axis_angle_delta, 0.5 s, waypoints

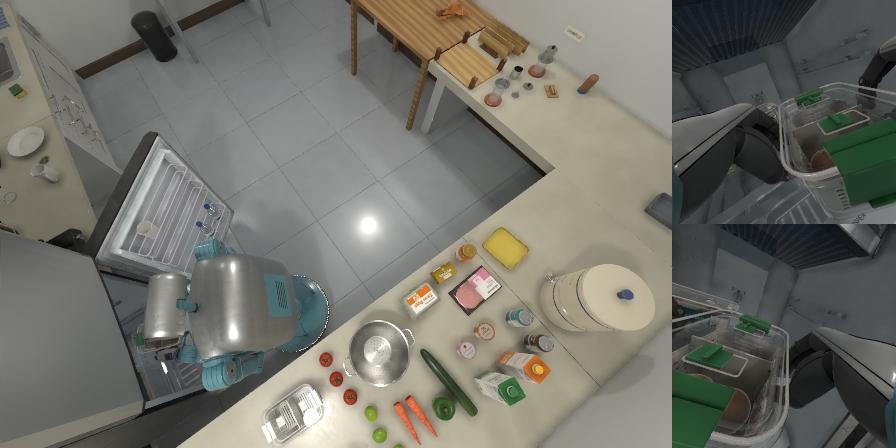R 583 -76 472, 41 34 -85, 91 -19 36, 28, tips 14 26 124, 20 68 125, 4 69 125. L 560 70 470, 40 -34 -85, -92 -18 -36, 30, tips 15 -25 124, 21 -69 125, 4 -70 126. Base. Camera -350 229 1974, -3 -36 -93, -97 24 -6

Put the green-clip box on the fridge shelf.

right position: 3.0 -0.8 -0.6; rotation: -0.34 0.49 0.80 1.2; thumb: 0.1 0.0 0.0; index: 0.0 0.0 0.0; middle: 0.0 0.0 0.0
left position: 3.0 -1.3 -0.5; gripper: 3.1; thumb: 0.1 0.0 0.0; index: 0.1 -0.1 0.0; middle: 0.0 0.1 0.0
base: 0.0 0.0 0.0
